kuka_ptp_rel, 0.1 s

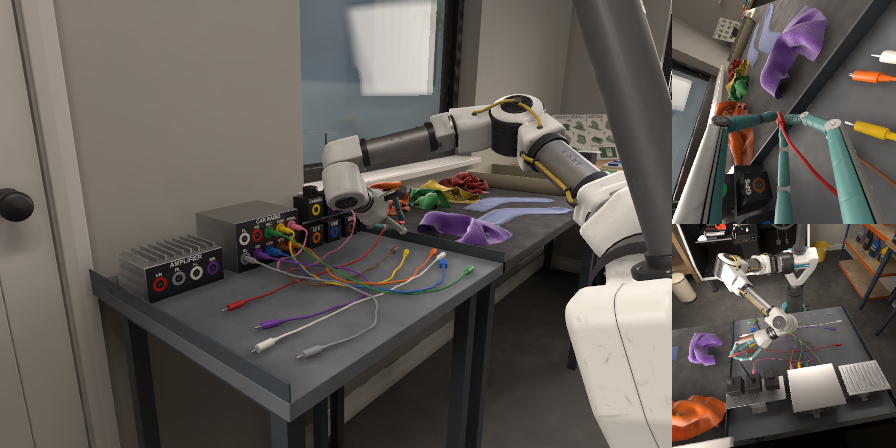R joints 146 33 -129 85 -112 110 119, 714 -428 49, 10 -87 -47, -6 47 -88, 6, tips 0 -17 199, 5 2 199, -4 2 199. Torso joints 99. Base. Camera 88 522 357, 64 -72 -26, -75 -66 0

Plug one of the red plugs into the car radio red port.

PTP_REL {A1 1.22, A2 -0.27, A3 0.65, A4 2.92, A5 -0.67, A6 -0.63, A7 -0.78}
GRIP(6.7)
